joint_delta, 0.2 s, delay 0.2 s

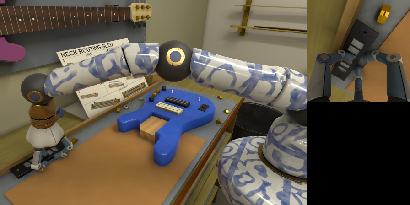R joints -21 72 31 41 -39 64 -135, 658 334 14, 19 0 -98, -98 1 -19, 27, tips 0 -22 133, 18 10 133, -19 10 133. Torso joints 591. Base. Camera 139 558 459, 49 -75 -45, -83 -56 3

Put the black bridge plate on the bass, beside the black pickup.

R485545511402516564462488t500507500i494496500m507496500 B500500500
